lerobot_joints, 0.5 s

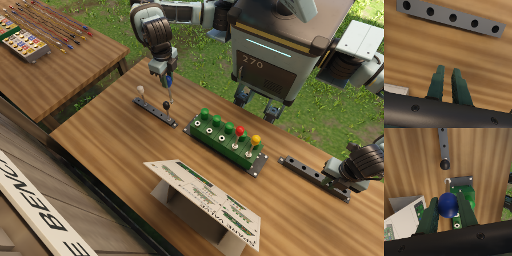R joints 117 54 -78 113 104 -105 -35, 416 -257 317, 0 1 -100, -99 -12 0, 30. L joints 95 82 -79 120 88 -89 38, 374 408 171, 0 -1 -100, 1 100 -1, 14. Torso joints 472. Base. Camera 811 170 904, -41 -33 -85, -59 81 -3
{"right_j1.pos": 117.4, "right_j2.pos": 54.2, "right_j3.pos": -78.0, "right_j4.pos": 113.5, "right_j5.pos": 104.1, "right_j6.pos": -105.3, "right_j7.pos": -34.9, "right_grip.pos": 27, "left_j1.pos": 95.1, "left_j2.pos": 81.9, "left_j3.pos": -78.9, "left_j4.pos": 120.5, "left_j5.pos": 88.0, "left_j6.pos": -89.4, "left_j7.pos": 38.1, "left_grip.pos": 13, "t1.pos": 472.4, "forward.pos": 0.0, "left.pos": 0.0, "turn_left.pos": 0.0}

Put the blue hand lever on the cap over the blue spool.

{"right_j1.pos": 113.9, "right_j2.pos": 42.4, "right_j3.pos": -76.9, "right_j4.pos": 114.1, "right_j5.pos": 102.1, "right_j6.pos": -103.2, "right_j7.pos": -71.7, "right_grip.pos": 0, "left_j1.pos": 95.2, "left_j2.pos": 81.9, "left_j3.pos": -78.8, "left_j4.pos": 120.6, "left_j5.pos": 88.1, "left_j6.pos": -89.5, "left_j7.pos": 38.1, "left_grip.pos": 13, "t1.pos": 471.7, "forward.pos": 0.2, "left.pos": 0.0, "turn_left.pos": 0.0}
